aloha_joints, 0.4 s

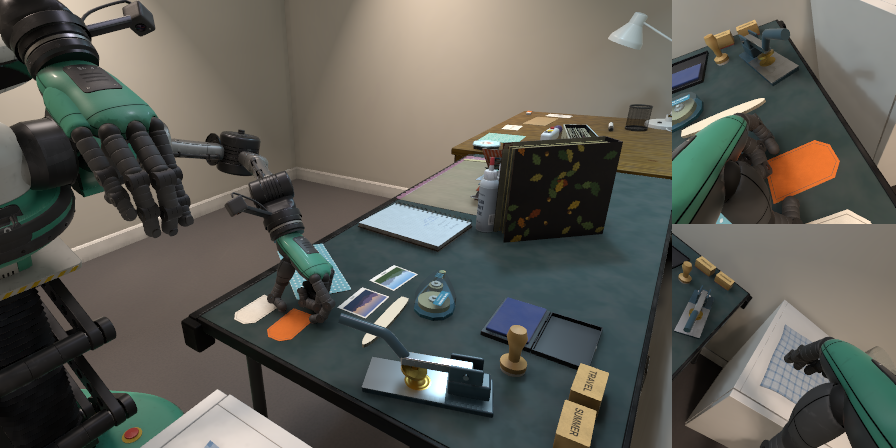R joints 130 16 -75 84 72 -98 64, 596 24 278, 0 0 -100, 100 0 0, 96, tips 15 -12 123, 21 106 124, 4 106 125, -13 107 122, -28 104 102. L joints 53 73 -37 117 63 -54 51, 572 249 0, 1 -34 -94, -100 -7 2, 31, tips 15 -15 107, 16 -79 108, 6 -44 74, -10 -40 66, -22 -39 60. Torso joints 90. Camera 1002 -188 429, -57 72 -40, 80 60 -3
[0.926, 1.273, -0.652, 2.046, 1.102, -0.951, 0.895, 0.33, 0.015, -0.015, 0.107, 0.016, -0.079, 0.108, 0.006, -0.044, 0.074, -0.010, -0.040, 0.066, -0.022, -0.039, 0.060, 2.268, 0.274, -1.309, 1.458, 1.255, -1.706, 1.123, 1.00, 0.015, -0.012, 0.123, 0.021, 0.106, 0.124, 0.004, 0.106, 0.125, -0.013, 0.107, 0.122, -0.028, 0.104, 0.102, 0.090]

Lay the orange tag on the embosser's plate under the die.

[0.916, 1.268, -0.658, 2.039, 1.091, -0.937, 0.896, 0.33, 0.016, -0.015, 0.108, 0.016, -0.079, 0.109, 0.006, -0.044, 0.075, -0.010, -0.040, 0.066, -0.021, -0.039, 0.060, 2.268, 0.273, -1.310, 1.455, 1.255, -1.705, 1.122, 1.00, 0.015, -0.012, 0.123, 0.021, 0.106, 0.124, 0.004, 0.106, 0.125, -0.013, 0.107, 0.122, -0.028, 0.104, 0.102, 0.090]
